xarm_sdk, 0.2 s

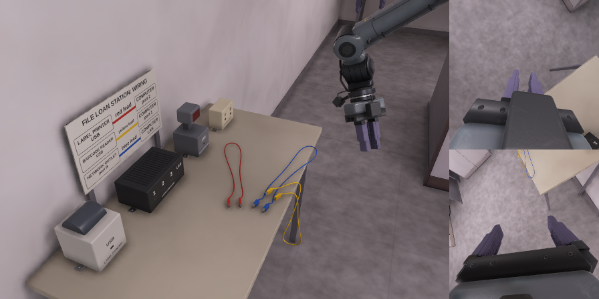R 268 -266 1267, -5 62 -78, 92 -27 -27, 94. L 150 660 1138, -36 38 -85, 72 69 0, 23. Base. Camera 184 1570 1708, 32 -75 -58, -92 -40 0
right.set_servo_cartesian([268.5, -266.0, 1266.9, -160.9, -33.8, 63.0])
right.set_gripper_position(850)
left.set_servo_cartesian([150.4, 659.6, 1138.2, 179.9, -31.9, 133.7])
left.set_gripper_position(212)
base.move(0.0, 0.0, 0.0)

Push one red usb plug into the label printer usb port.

right.set_servo_cartesian([268.9, -265.7, 1266.9, -160.9, -33.8, 63.0])
left.set_servo_cartesian([151.0, 659.9, 1138.4, 179.9, -31.9, 133.7])
base.move(13.7, 7.6, -1.4)
